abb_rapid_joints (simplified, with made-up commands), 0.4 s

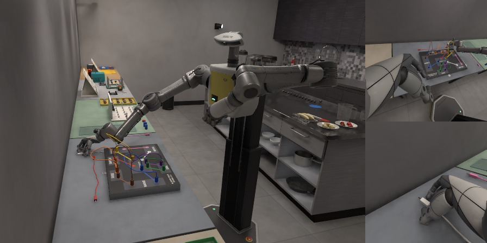R joints 52 35 -79 43 16 -39 150, 865 -394 5, 57 22 -79, 35 -94 0, 15, tips 16 28 122, 18 73 123, 7 47 80, -11 43 72. L joints 91 108 -85 117 139 -61 20, 464 372 403, -42 -54 -73, -90 29 31, 14, tips 16 -29 122, 18 -72 124, 7 -47 80, -11 -43 71. Torso joints 847. Base. Camera 1185 1221 759, -52 -79 -32, -84 53 4
T_ROB_R: MoveAbsJ [52.0,34.9,-78.9,43.0,15.6,-38.9,150.0], v10, fine, tool0;
T_ROB_R: g_MoveTo 15.3;
T_ROB_R: Set_thumb [16.1,28.4,121.8];
T_ROB_R: Set_index [17.6,73.1,123.5];
T_ROB_R: Set_middle [6.6,46.7,80.1];
T_ROB_R: Set_ring [-11.1,43.0,71.6];
T_ROB_L: MoveAbsJ [91.1,108.1,-84.6,117.4,138.9,-60.8,19.7], v10, fine, tool0;
T_ROB_L: g_MoveTo 14.1;
T_ROB_L: Set_thumb [16.2,-29.2,122.1];
T_ROB_L: Set_index [17.6,-72.4,123.6];
T_ROB_L: Set_middle [7.1,-46.5,79.7];
T_ROB_L: Set_ring [-10.8,-43.1,71.4];
Set_torso [846.6];
Set_base [0.0,0.0,0.0];

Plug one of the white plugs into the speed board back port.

T_ROB_R: MoveAbsJ [51.9,34.2,-79.0,41.6,15.6,-38.2,150.1], v20, fine, tool0;
T_ROB_R: g_MoveTo 6.1;
T_ROB_R: Set_thumb [17.4,34.1,121.6];
T_ROB_R: Set_index [18.8,65.9,123.4];
T_ROB_R: Set_middle [7.1,47.1,79.6];
T_ROB_L: MoveAbsJ [91.1,107.9,-84.6,117.3,138.8,-60.8,19.8], v10, fine, tool0;
T_ROB_L: Set_thumb [16.0,-29.4,122.1];
T_ROB_L: Set_index [17.3,-72.2,123.6];
T_ROB_L: Set_middle [7.1,-46.6,79.8];
T_ROB_L: Set_ring [-10.8,-43.1,71.5];
Set_base [0.0,0.1,0.0];
